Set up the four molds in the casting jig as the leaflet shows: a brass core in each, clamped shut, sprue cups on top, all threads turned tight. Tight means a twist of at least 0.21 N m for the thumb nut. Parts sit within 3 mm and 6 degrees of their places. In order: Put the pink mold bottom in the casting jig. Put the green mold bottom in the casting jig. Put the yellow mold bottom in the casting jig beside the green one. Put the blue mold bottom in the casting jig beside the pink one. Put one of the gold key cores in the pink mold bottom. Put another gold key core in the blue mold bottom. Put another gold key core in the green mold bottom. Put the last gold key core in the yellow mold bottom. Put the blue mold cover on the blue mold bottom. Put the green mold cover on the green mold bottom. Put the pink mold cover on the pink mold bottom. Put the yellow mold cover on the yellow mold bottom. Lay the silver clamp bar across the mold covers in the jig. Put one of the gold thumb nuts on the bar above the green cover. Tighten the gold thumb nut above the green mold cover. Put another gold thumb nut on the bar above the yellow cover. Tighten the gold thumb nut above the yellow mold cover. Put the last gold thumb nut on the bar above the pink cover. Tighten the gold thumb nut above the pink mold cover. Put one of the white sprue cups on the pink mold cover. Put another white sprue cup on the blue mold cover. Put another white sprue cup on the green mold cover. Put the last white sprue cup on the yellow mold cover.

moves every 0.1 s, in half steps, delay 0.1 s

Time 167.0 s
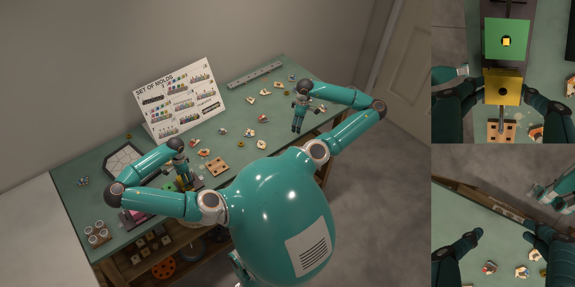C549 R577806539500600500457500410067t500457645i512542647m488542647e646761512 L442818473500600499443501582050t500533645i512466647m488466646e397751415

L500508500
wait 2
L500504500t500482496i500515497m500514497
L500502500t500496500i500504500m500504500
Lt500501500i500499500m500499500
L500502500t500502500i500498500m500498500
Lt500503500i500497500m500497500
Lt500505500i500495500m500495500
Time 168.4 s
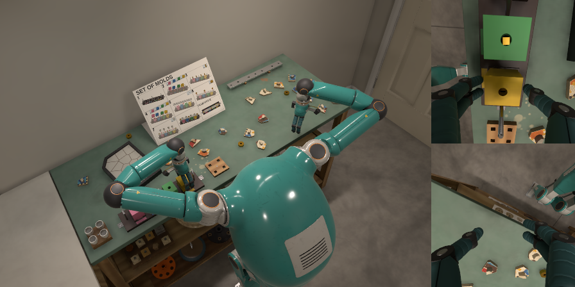C549 R577806539500600500457500410067t500457645i512542647m488542647e646761512 L442819473500600499444501583067t500543645i512458647m488458647e397752415

L500476500
L498454500500498500500
L488440502500484500500
L473440505500466500500
L441460512500452500500
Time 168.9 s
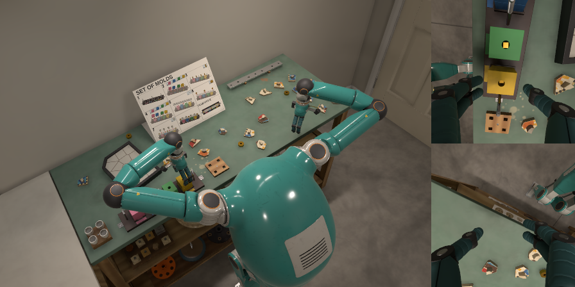C549 R577806539500600500457500410067t500457645i512542647m488542647e646761512 L439807474500600499433500574068t500543645i512458647m488458647e398748412

L412486519500442500500e500500467
L394502523500434500500e499506474
L392504523502434502500e499508484
L412504517500458502500e498506492
L439502512500482502500
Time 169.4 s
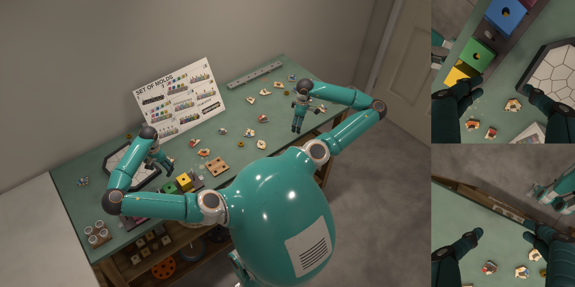C549 R577806539500600500457500410067t500457645i512542647m488542647e646761512 L413805480501600500405501530068t500543645i512458647m488458647e398749406

L469502506
hold
hold
hold
hold
